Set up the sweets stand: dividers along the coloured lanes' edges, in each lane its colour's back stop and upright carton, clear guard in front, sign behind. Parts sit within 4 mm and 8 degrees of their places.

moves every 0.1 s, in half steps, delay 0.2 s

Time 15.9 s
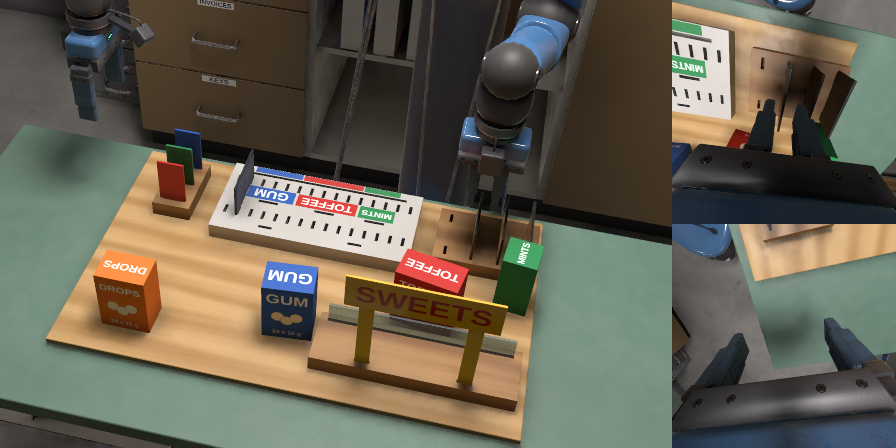C544 R421733558500600500478500403094e475696613 L568741514499600499598500478024e596706585

L500542500502500499500
L500546500
L500548500
L500544500
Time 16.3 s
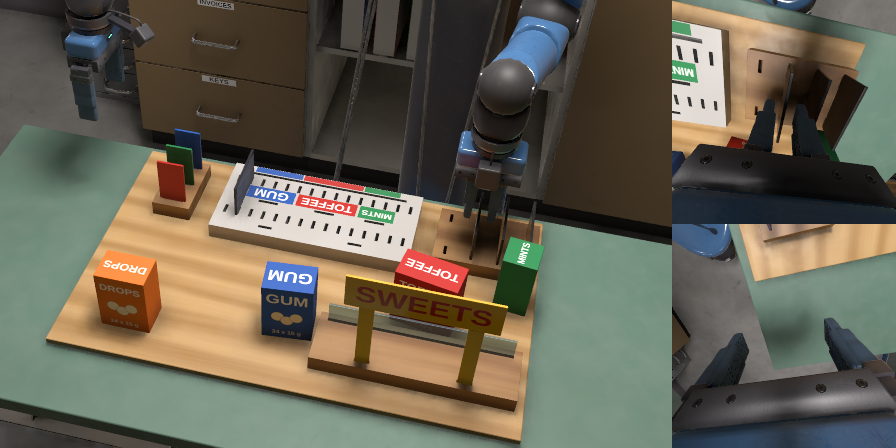C544 R421733558500600500478500403094e475696613 L568749514500600500598500478024e597706586

L500532500
L501520502
L501508502
L500502500
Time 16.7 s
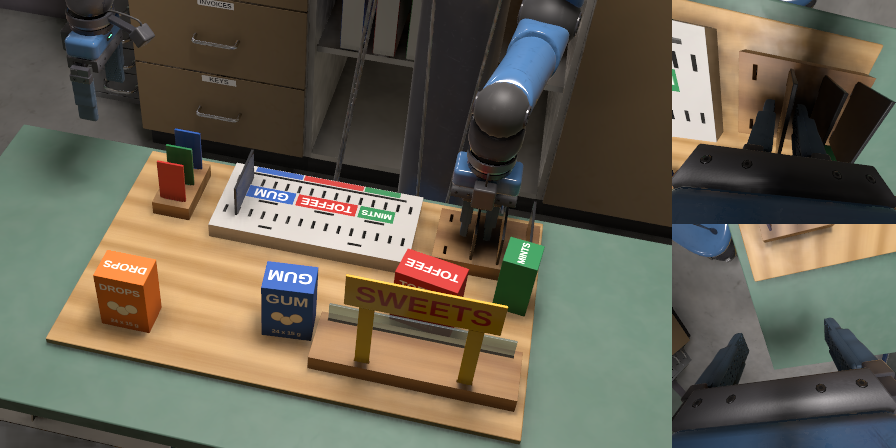C544 R421733558500600500478500403094e475696613 L568757514500600500598500478024e597706587

hold
L500500500500500500476
hold
hold
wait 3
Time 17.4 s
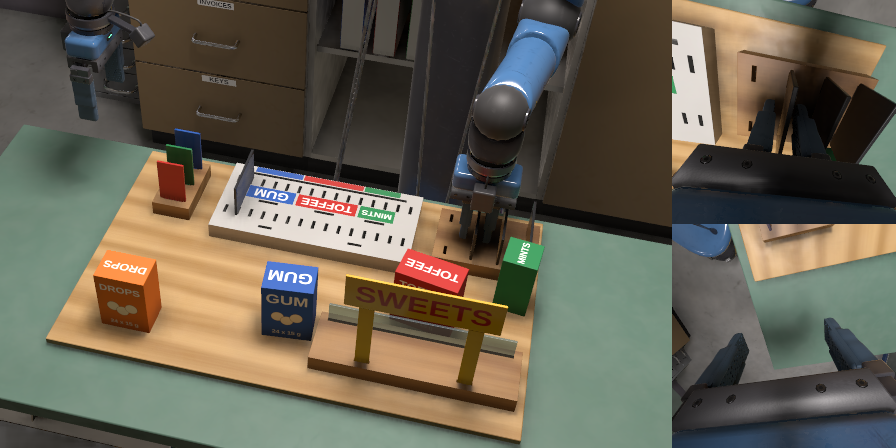C544 R421733558500600500478500403094e475696613 L567757514500600500598500478020e597706587

hold
hold
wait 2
L500484500
L500464500
